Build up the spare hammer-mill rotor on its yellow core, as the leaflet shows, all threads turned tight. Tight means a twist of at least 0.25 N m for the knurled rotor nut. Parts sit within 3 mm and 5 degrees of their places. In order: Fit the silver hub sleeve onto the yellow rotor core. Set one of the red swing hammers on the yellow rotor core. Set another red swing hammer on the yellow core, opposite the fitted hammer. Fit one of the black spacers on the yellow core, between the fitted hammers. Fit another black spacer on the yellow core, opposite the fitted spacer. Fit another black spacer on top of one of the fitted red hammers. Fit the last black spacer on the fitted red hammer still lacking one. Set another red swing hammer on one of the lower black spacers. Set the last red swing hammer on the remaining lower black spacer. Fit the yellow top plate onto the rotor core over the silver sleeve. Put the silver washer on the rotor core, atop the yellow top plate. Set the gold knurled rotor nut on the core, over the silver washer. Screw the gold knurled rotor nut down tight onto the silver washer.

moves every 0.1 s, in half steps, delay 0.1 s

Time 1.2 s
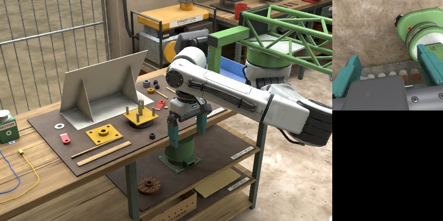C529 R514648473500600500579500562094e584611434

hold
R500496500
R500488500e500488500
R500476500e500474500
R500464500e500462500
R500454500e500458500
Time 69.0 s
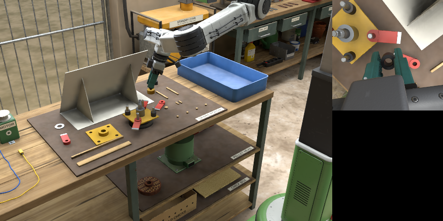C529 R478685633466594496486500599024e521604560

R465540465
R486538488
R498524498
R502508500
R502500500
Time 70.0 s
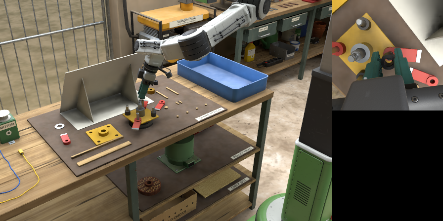C529 R470693625466594496486500599024e524608558

R500518500
R500524502
R500524502
R500528500
R500532500
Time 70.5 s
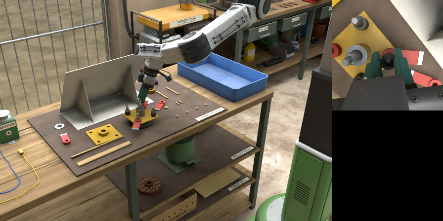C529 R470698625466594496486500599024e524611559

R500526500
R502518500
R500510500
hold
hold
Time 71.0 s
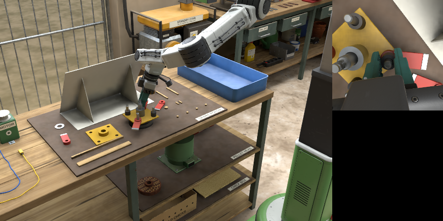C529 R470704625466594495486500599024e524615560

hold
R502500500500500500516
hold
hold
hold
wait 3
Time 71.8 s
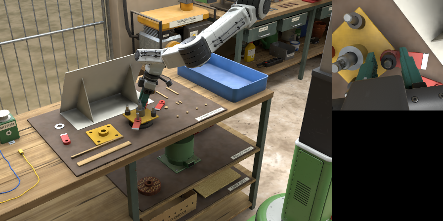C529 R470704625466594495486500599040e524615560

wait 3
R500476500e496482498
R500450502e492464496
R508424508
R524418520
R547444545
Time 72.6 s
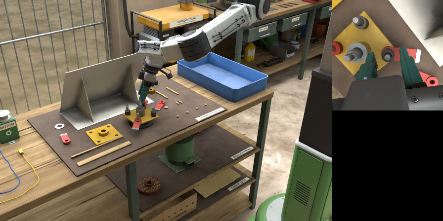C529 R471692626466594496486500599040e524609559

R569482567e473504529
R578508584
R574516588
R560520595
R546522603500500500504e450544591
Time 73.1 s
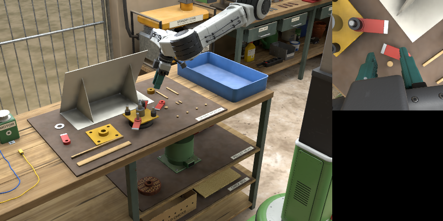C529 R490690648466594495486500599040e515614571

R534524609
R526524611500500500505
R514524610
R502524612e472532613
R490524612e476522614
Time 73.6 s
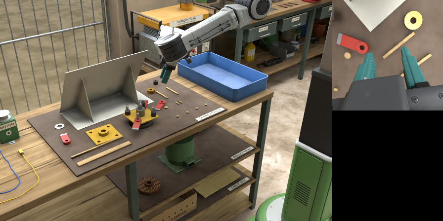C529 R495696674466594495486500599045e506623593

R480522612
R470520609
R464522605e496510602
R464530593
R468540575
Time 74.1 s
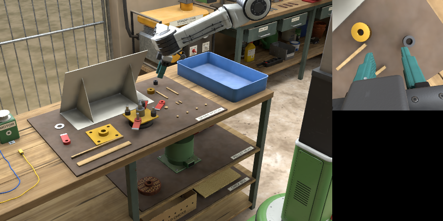C529 R489702702467594495486501599045e503628622

R481542546
R492538520
R496522504
hold
hold
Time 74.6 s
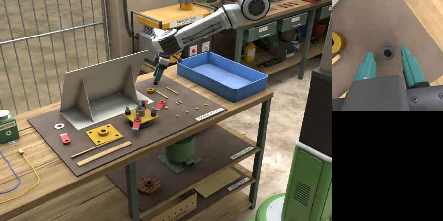C529 R485711711466594495486500599045e505632634

hold
hold
R494514498
R488526496
R488530498e504506506
R490522498
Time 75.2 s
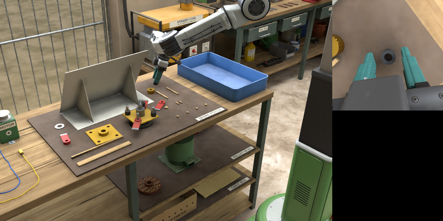C529 R484715710466594495486500599045e506634634

hold
hold
R500500500
R500500500500500500468
hold
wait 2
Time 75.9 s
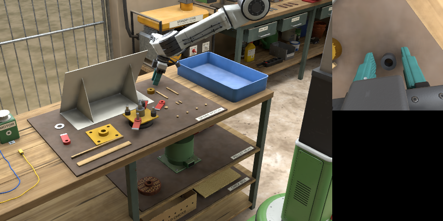C529 R483717710466594495486500599045e506634634

hold
hold
hold
hold
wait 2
R500476500
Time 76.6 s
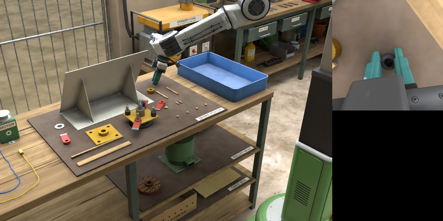C529 R483717710466594495486500599024e506634634

R502452498
R504426488
R513416474e479460464
R525428445e481466440
R536454415e492480416
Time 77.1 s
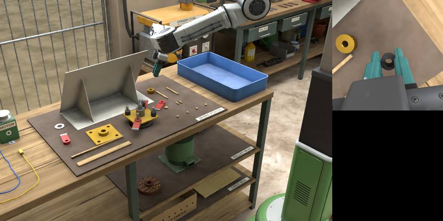C529 R484701706466594496486499599024e503629629

R542472399e502492402
R544478397e508490402
R546480397e512488402
R546480397e518486402
R542480395e524484400
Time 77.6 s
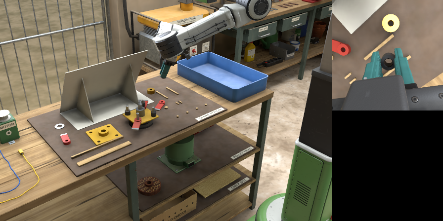C529 R495694681466594496486499599024e503624605

R534480395e530478399
R514478392e536466395
R488476394e540454395
R466476395e546448399
R452478401e550448407
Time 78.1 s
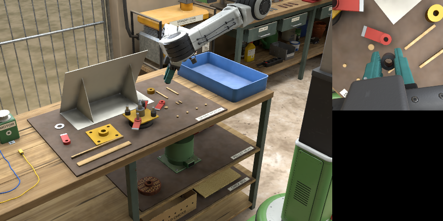C529 R499689653466594496486500599024e511617578

R446480403e552448417
R444482403e554450425
R444484401e555452433
R444486401
R444490401
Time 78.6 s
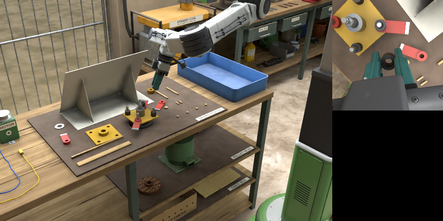C529 R483684625466594495486500599024e528602553

R444494403
R444496403e541476469
R446502405e537482473
R454522417e526500483
R465542435
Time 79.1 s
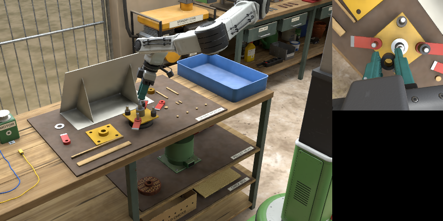C529 R470684602466594496486500599024e537597546

R479548464
R492542486
R498524498
hold
R502498502
